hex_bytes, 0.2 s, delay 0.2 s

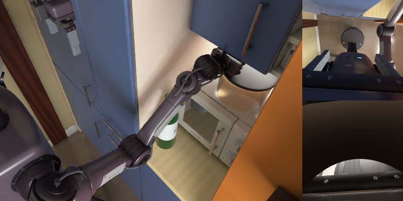R 330 608 713, 74 29 61, 64 0 -77, 0. L -228 406 545, 0 100 0, 66 0 -75, 110. Camera 1040, 0 77 64, 100 0 0

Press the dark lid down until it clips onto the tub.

7AB8048417FD7CB7FBFFF8007FB800800800800000
